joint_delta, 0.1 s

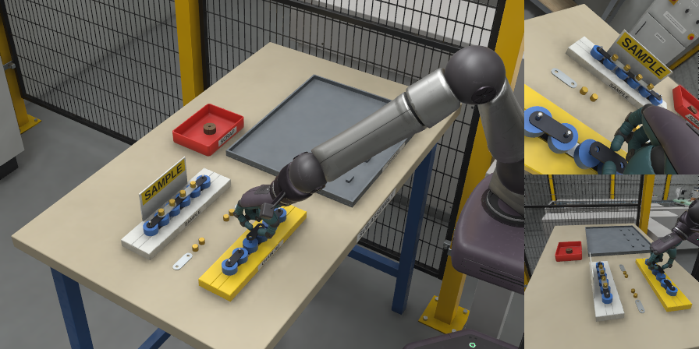R joints -59 36 -25 97 -29 26 71, 526 302 51, 0 0 -100, 99 -10 0, 6, tips 18 32 106, 18 61 107, 6 45 63, -10 42 56, -22 41 51. Torso joints 644. Camera -27 1287 1125, 37 -68 -63, -88 -48 0

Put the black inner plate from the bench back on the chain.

R498507498501499494505494t500507496i501494497m500499501r500500500l501499501
